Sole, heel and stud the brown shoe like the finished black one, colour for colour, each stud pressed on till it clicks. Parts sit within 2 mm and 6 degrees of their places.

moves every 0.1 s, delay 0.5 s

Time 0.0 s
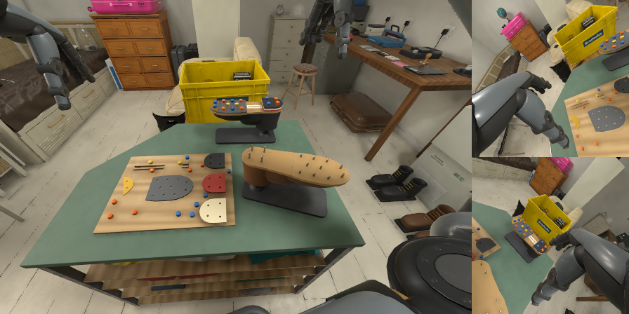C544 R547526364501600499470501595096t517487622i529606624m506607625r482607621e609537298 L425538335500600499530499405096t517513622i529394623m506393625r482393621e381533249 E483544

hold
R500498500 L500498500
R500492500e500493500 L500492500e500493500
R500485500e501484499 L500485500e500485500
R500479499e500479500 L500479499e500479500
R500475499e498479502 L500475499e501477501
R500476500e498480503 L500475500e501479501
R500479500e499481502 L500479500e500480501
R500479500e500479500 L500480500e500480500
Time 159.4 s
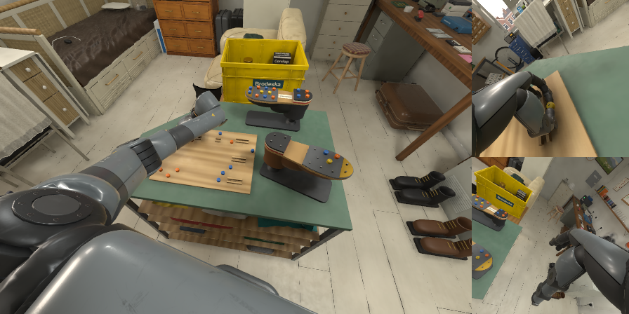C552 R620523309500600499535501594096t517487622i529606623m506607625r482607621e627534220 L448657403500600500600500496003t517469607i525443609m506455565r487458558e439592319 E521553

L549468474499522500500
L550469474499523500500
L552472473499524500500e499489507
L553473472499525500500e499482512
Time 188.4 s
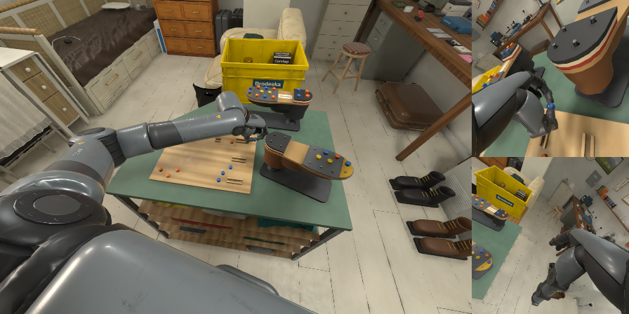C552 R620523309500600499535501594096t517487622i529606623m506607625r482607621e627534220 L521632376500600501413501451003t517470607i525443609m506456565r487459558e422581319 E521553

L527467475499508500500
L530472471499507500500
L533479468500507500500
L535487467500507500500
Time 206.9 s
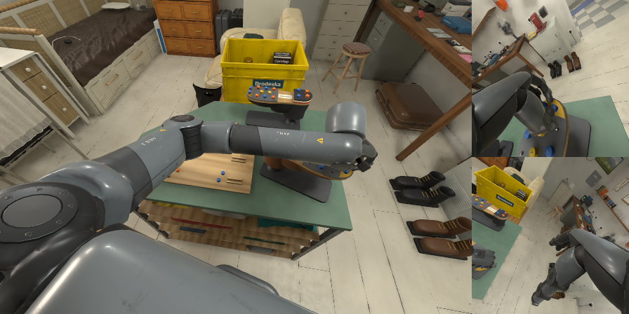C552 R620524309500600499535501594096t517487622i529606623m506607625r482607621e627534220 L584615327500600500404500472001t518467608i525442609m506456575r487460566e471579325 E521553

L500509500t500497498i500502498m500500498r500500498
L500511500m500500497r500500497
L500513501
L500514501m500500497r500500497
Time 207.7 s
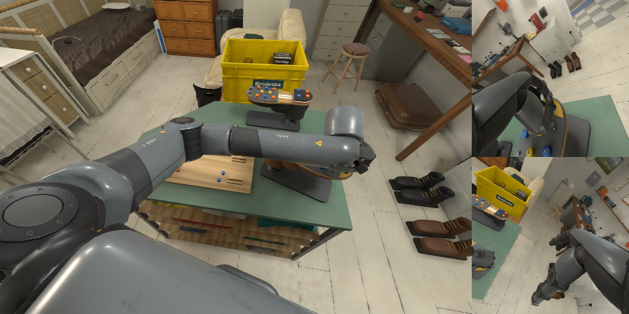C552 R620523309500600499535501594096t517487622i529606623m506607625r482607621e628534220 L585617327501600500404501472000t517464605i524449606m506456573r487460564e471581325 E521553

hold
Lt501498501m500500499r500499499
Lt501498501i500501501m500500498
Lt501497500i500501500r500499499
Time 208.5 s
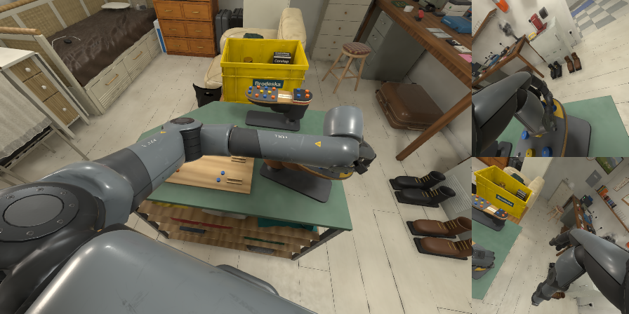C552 R620523309500600499535501594096t517487622i529606623m506607625r482607621e627534220 L585617327501600500404501472000t517463605i524450606m506456570r487459561e471581325 E521553

Li500505498m500499498r500500498e508531477
L500504500m500499498e509530475
L499500500t501496499i500503498m500500499e509523478
L497490500t500502500i500496500m500501503r500501503e506509489
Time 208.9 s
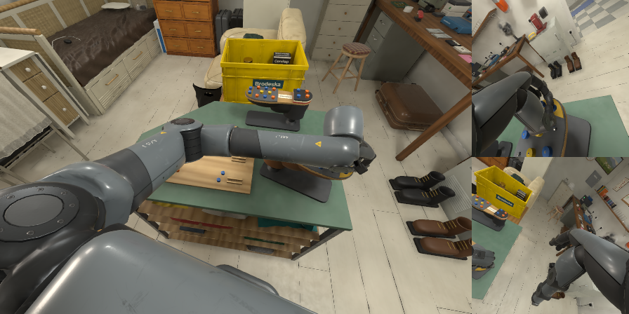C552 R620524309500600499535501594096t517487622i529606623m506607625r482607621e627534220 L585617327500600501404500472000t517461606i524451607m506456567r487458559e472584322 E521553

L489482502500499500500t500509502i501487502m500502508r500501505
L471481505500498500500t500514503i502483502m500500507r500500507
L454487508500497500500m500500506r500500506
L444493510500495500500t500506500m500499504r500501505
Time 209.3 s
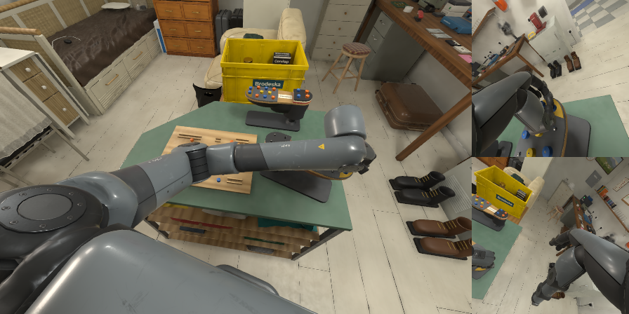C552 R620523309500600499535501594096t517487622i529606623m506607625r482607621e628534220 L585616327500600500404500472000t517461606i524451607m506455564r487458557e476596313 E521553

L439499510499494501500t500502499m500500503
L439504510499494501500
L439506510500494501500
L438507511500493501500
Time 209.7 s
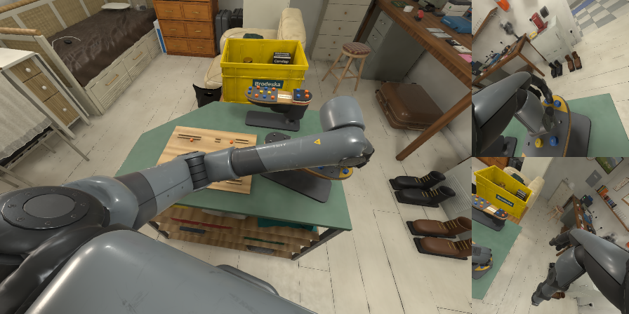C552 R620524309500600499535501594096t517487622i529606623m506607625r482607621e627534220 L576610328500600501405500470007t517471608i525437609m506456571r487459563e468599313 E521553

L437509511499493501500
L438511510499493501500
L439511510500492501500
L439512510500492501500
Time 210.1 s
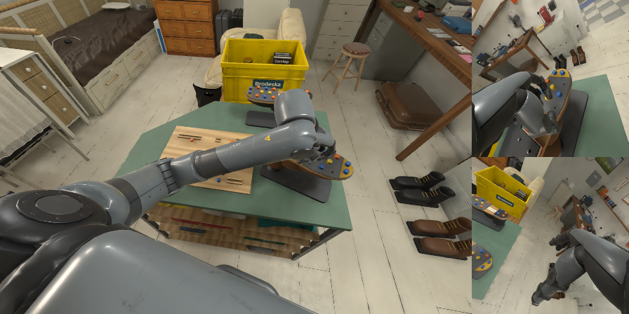C552 R620524309500600499535501594096t517487622i529606623m506607625r482607621e627534219 L550610333500600500408501461013t517474608i526433609m506456575r487460567e446605309 E521553

L439513511499492501500
L439513511500492501500e461495460
L440514510500492501500
L441515510500492501500
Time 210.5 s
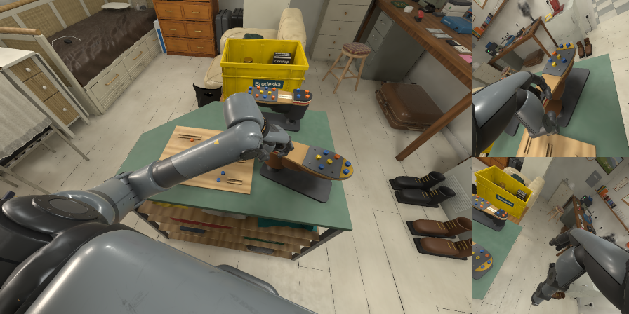C552 R620524309500600499535501594096t517487622i529606623m506607625r482607621e627534219 L523614337500600500412500452013t517474607i526433609m506456575r487460567e423606297 E521553

L441516510500492501500
L441518510500493501500
L441519510500493501500
L441520510500493501500e492495466
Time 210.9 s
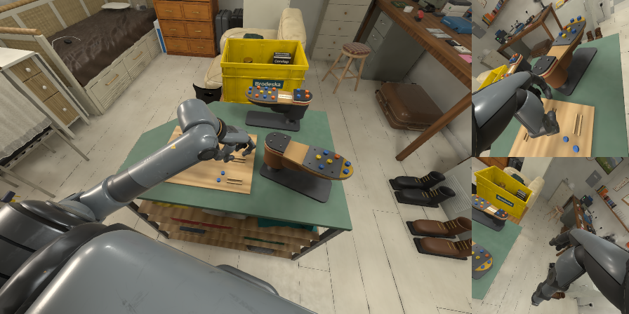C552 R620524309500600499535501594096t517487622i529606623m506607625r482607621e627534220 L496620342500600500419500441013t517474607i526433609m506456575r487460567e405604279 E521553

L442521510500493500500
L443523510500493500500
L446524509500494501500
L451526508499494501500
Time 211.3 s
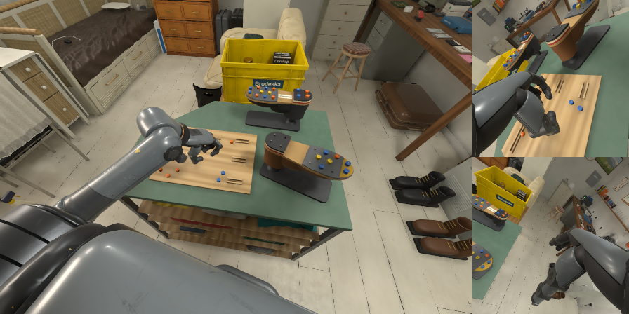C552 R620524309500600499535501594096t517487622i529606623m506607625r482607621e627534220 L469627346499600500426499432013t517474607i526433609m506456575r487460567e396599262 E521553

L458526507499495501500
L468525506
L478523504
L487520502
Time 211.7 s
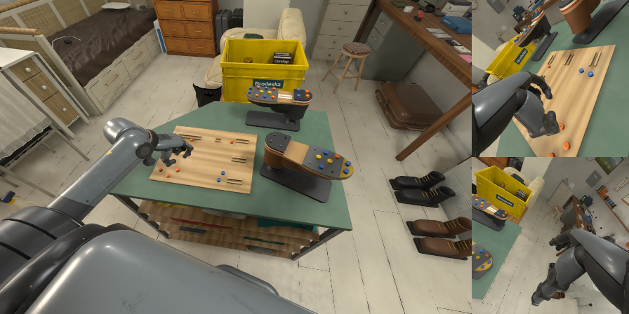C552 R620524309500600499535501594096t517487622i529606623m506607625r482607621e627534220 L444637350500600499434499425013t517474607i526433609m506456575r487460567e394597251 E521553

L495515501
L499507500
L500501500
hold
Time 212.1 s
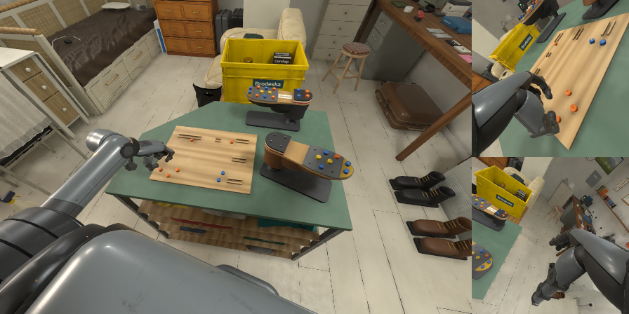C552 R620524309500600499535501594096t517487622i529606623m506607625r482607621e627534220 L427648353499600498438498422013t517474607i526433609m506456575r487460567e394597249 E521553

hold
L500500500501499500500
L500502500502499499500
L501504499
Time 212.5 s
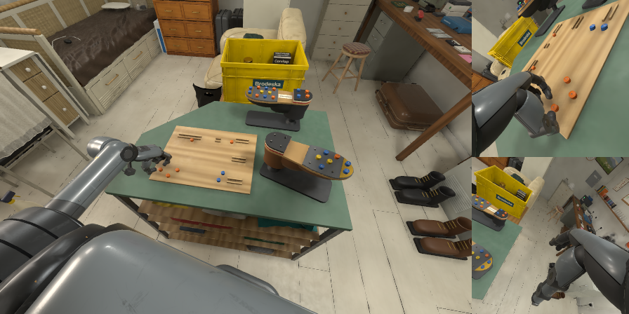C552 R620524309500600499535501594096t517487622i529606623m506607625r482607621e627534220 L425653353499600498438498422013t517474607i526433609m506456575r487460567e395598249 E521553

L500505499
L500506500
L500506500
L500506500
L500505500
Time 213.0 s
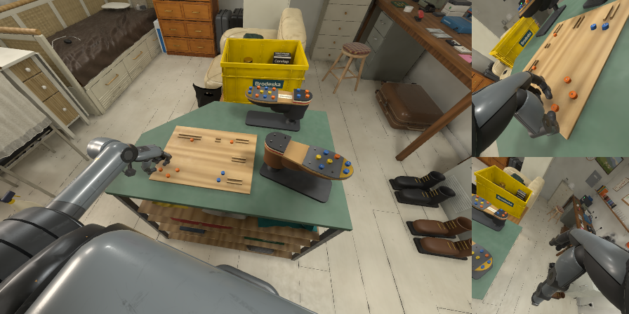C552 R620524309500600499535501594096t517487622i529606623m506607625r482607621e627534220 L425654353500600500439500421013t517474607i526433609m506456575r487460567e395599248 E521553

L500500500
hold
L500500500
hold
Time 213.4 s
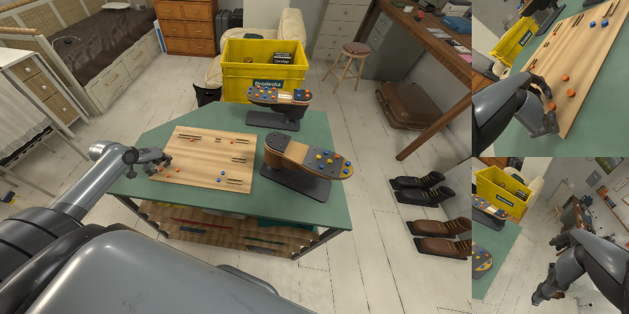C552 R620524309500600499535501594096t517487622i529606623m506607625r482607621e627534220 L425656353500600500439500421013t517474607i526433609m506456575r487460567e396599248 E521553

hold
hold
hold
Lt500495500i499505500
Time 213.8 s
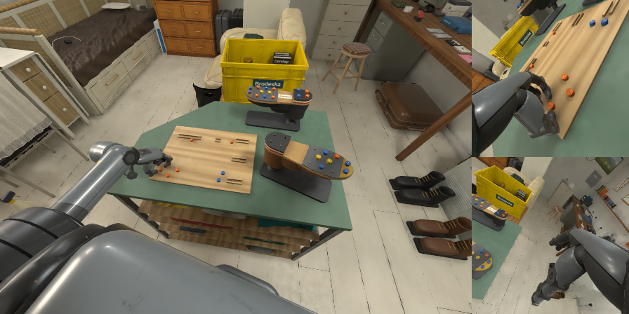C552 R620524309500600499535501594096t517487622i529606623m506607625r482607621e627534220 L425656353500600500439500421013t517475607i526433609m506456575r487460567e396599248 E521553

hold
Li499505500
Li499505500
Lt500499500i499505500
Lt500499500i499505500
Lt500502500i500501500
Lt501499499i500501499m500500499r500500499
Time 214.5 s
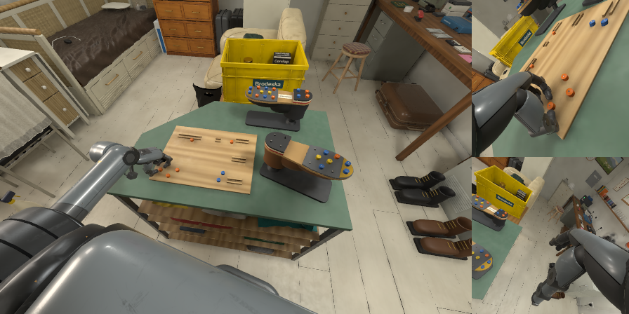C552 R620524309500600499535501594096t517487622i529606623m506607625r482607621e627534220 L425656353500600500439500421007t517471607i525437609m506456575r487460567e396599248 E521553

L500501500t501497498i500502498m500500497r500500497
L500501500
L500501500t500496499i500504499m500500497r500500497
Lm500500497r500500497
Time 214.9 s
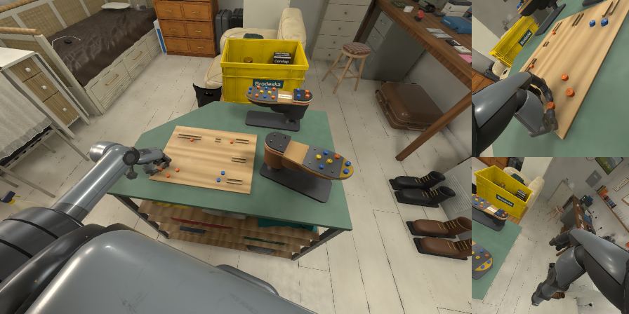C552 R620524309500600499535501594096t517487622i529606623m506607625r482607621e627534220 L425656353500600500439500421004t517470608i525442609m506456575r487460567e396599248 E521553

L500502500m500500497r500500497
Lm500500497r500500497
L499502499m500500497r500500497
hold
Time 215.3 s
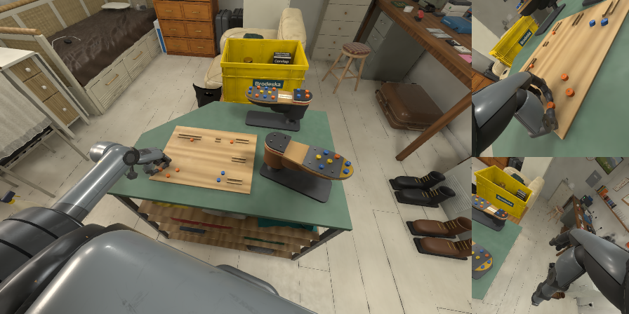C552 R620524309500600499535501594096t517487622i529606623m506607625r482607621e627534220 L425657353500600500439500421003t517469607i525442608m506456572r487460564e396599248 E521553

Lm500500497r500499498
hold
L500500500
L501494500
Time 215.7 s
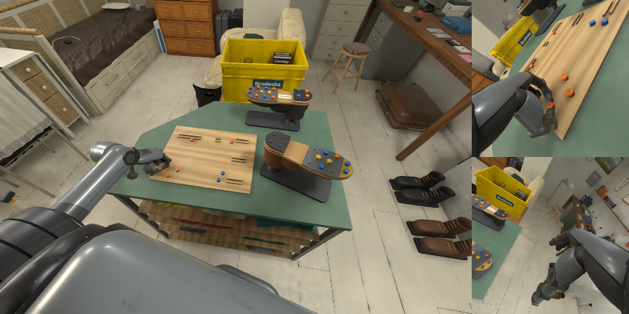C552 R620524309500600499535501594096t517487622i529606623m506607625r482607621e627534220 L425657353500600500439500421003t517469607i525443608m506456568r487460561e396599248 E521553

L502484500
L512474499
L526468499500501499500
L539466499500502500500
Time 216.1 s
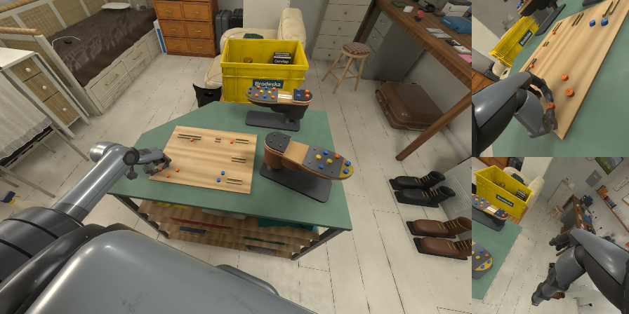C552 R620524309500600499535501594096t517487622i529606623m506607625r482607621e627534220 L425657353500600500439500421003t517469607i525443609m506456565r487459558e396599248 E521553

L548467499500502500500
L553468499500502500500
L555471499500502500500
L556473499500502499500
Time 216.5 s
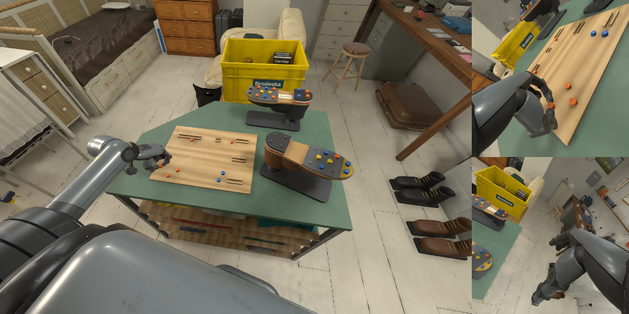C552 R620523309500600499535501594096t517487622i529606623m506607625r482607621e627534220 L431646353500600500438500421003t517469607i525443609m506456565r487459558e395598249 E521553

L557474498500503499500
L557475498
L557477498500502500500
L557478499500503500500
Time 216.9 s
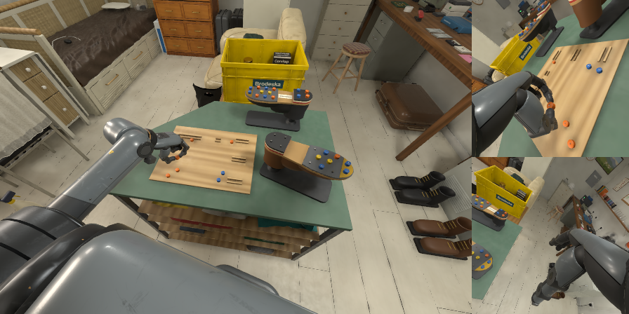C552 R620524309500600499535501594096t517487622i529606623m506607625r482607621e627534220 L453632353500600500436500423003t517469607i525443609m506456565r487459558e396599257 E521553

L558479499500503499500e531507545
L559480498500503499500e537507544
L559481498500503499500
L560482498500503499500
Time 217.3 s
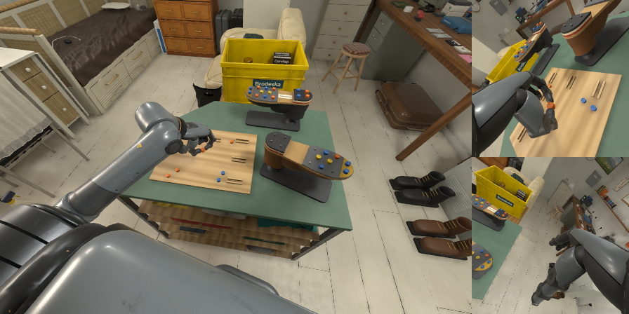C552 R620524309500600499535501594096t517487622i529606623m506607625r482607621e627534220 L479622352500600500433500425003t517469607i525443609m506456565r487459558e402602275 E521553

L560484498
L560486498500502499500
L561487498500503499500
L561491498500503500500
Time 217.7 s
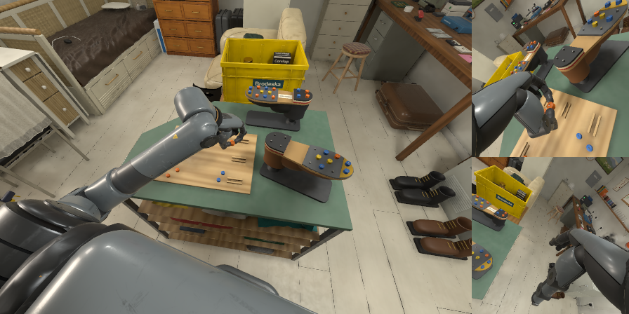C552 R620523309500600499535501594096t517487622i529606623m506607625r482607621e627534220 L504612351500600500430500429003t517469607i525443609m506456565r487459558e417604295 E521553

L561494498
L558500499500502499500
L554506499
L543514499500501499500
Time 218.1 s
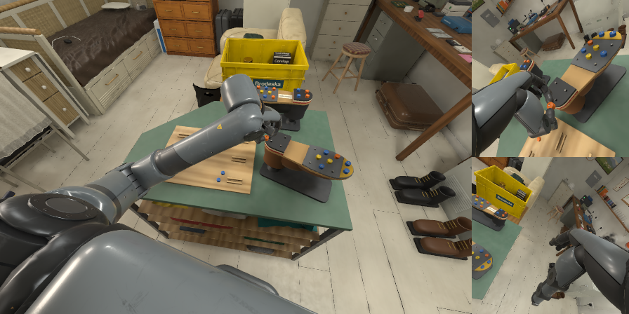C552 R620523309500600499535501594096t517487622i529606623m506607625r482607621e627534220 L531606351500600500428500431003t517469607i525443609m506456565r487459558e439602310 E521553

L530520499
L517522500
L508520501
L502513501
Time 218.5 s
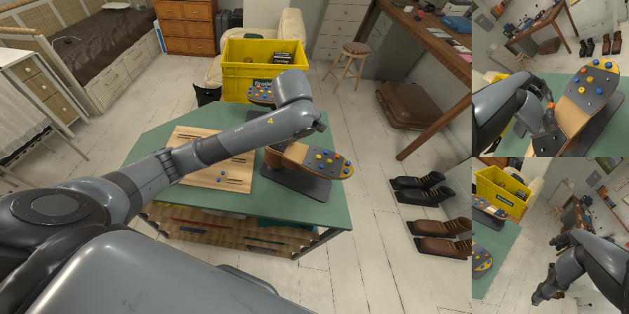C552 R620523309500600499535501594096t517487622i529606623m506607625r482607621e627534220 L560607350499600499426499433003t517469607i525443609m506456565r487459558e460597316 E521553

L500506500500501499500
hold
hold
hold
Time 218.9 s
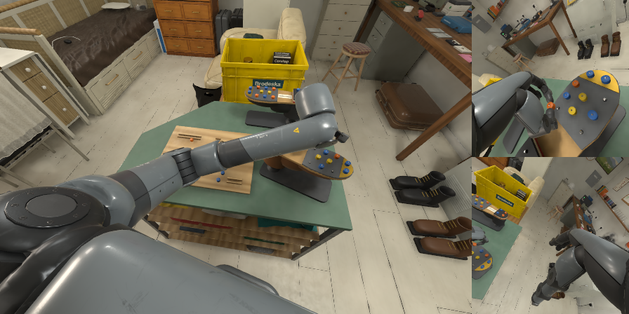C552 R620523309500600499535501594096t517487622i529606623m506607625r482607621e627534220 L567614350499600499425499433003t517469607i525443609m506456565r487459558e466597315 E521553

L500501501
L501502501
L501503501
L501502502
L500503501
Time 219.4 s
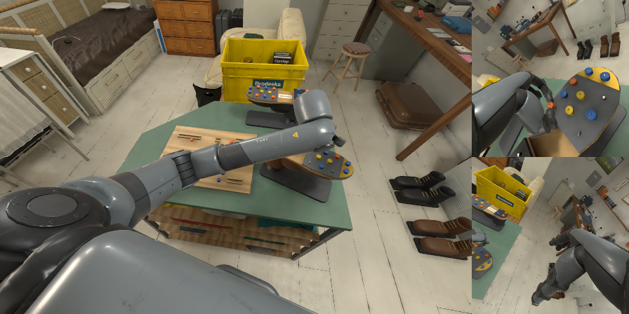C552 R620523309500600499535501594096t517487622i529606623m506607625r482607621e627534220 L567616350500600500425500434003t517469607i525443609m506456565r487459558e465598314 E521553

L500504500
L500505500
L500504500
hold
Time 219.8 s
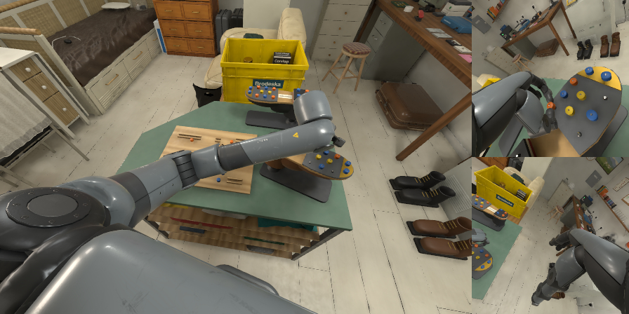C552 R620523309500600499535501594096t517487622i529606623m506607625r482607621e627534220 L567617351500600499425500434003t517469607i525443609m506456565r487459558e466598314 E521553

hold
Li500504498m500499500r500499500
hold
Lt501498499i500503498
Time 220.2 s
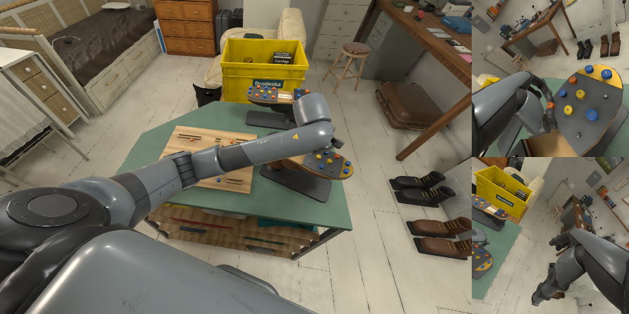C552 R620523309500600499535501594096t517487622i529606623m506607625r482607621e627534220 L567619351500600499425500434003t517469607i525443609m506456565r487459558e465599314 E521553

Lt500499500i500501500m500501500
Lt500501500i500499500m500501500r500501500
Lt500501500i500498500
Lt500502500i500498500
Lt500503500i500497500
Lt500503500i500497500
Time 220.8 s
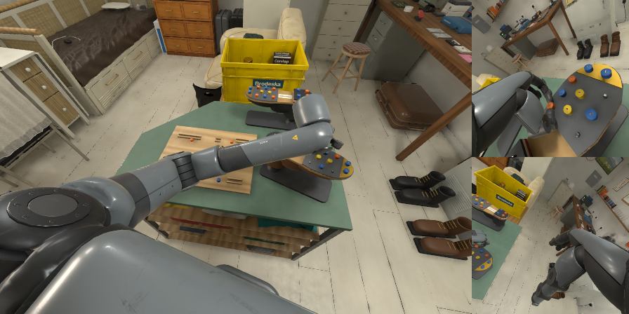C552 R620523309500600499535501594096t517487622i529606623m506607625r482607621e627534220 L567619351500600499425500434004t517470607i525443609m506455565r487458558e465599314 E521553

Lt500501500i500496500m500500503r500500502
Lt500498500m500500506r500501505
L500496500m500500506r500501506
L500492500t501498500m500500506r500501506
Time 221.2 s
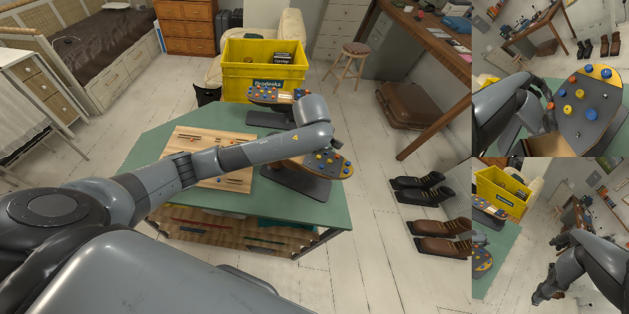C552 R620523309500600499535501594096t517487622i529606623m506607625r482607621e627534220 L567619351500600499425500434008t517473607i525440609m506456565r487459558e465599314 E521553

L500491498m500500504
L499492497m500500503
L499495498
hold
